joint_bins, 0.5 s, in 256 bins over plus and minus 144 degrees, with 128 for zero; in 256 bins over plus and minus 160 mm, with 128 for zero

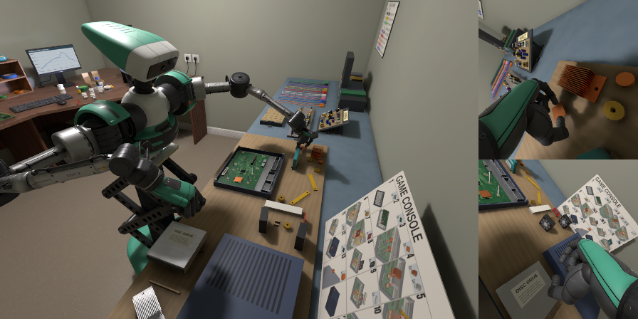R joints 102 104 -80 133 95 -62 4, 400 -325 164, 0 0 -100, 91 42 0, 14, tips 18 27 106, 17 68 107, 6 43 74, -10 40 66, -21 39 60. L joints 105 38 -115 65 65 -79 89, 647 370 23, -14 9 -99, -54 -84 0, 15, tips 17 -26 107, 18 -66 108, 6 -45 65, -10 -42 58, -22 -42 52. Torso joints 206. Base. Camera 698 -702 644, -29 78 -55, 94 34 -1

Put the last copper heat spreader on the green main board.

128 128 128 128 128 128 128 38 128 128 128 128 128 128 128 128 128 128 128 128 128 128 128 136 139 128 150 124 134 114 0 128 128 128 128 128 128 128 128 128 128 128 128 128 128 128 130 128 128 128
